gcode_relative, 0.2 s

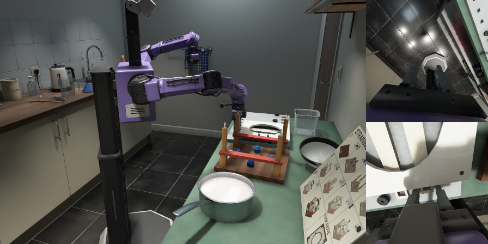R 576 -51 40, 0 0 -100, -50 -87 0, 44. L 411 345 302, 0 1 -100, 24 -97 -1, 42. Base. Camera 45 -1389 578, 16 93 -32, 98 -17 -2

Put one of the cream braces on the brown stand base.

T1 G91 G1 X0.2 Y0.0 Z-0.9
